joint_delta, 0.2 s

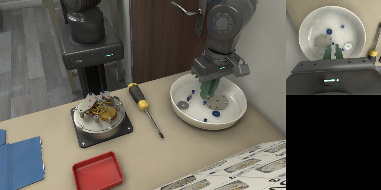R joints -30 51 67 0 62 28, 610 242 53, 0 0 -100, 3 -100 0, 14. Torso joints 460. Camera 975 -101 485, -68 27 -69, 36 93 1

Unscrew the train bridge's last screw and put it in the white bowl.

R511464510500527559500
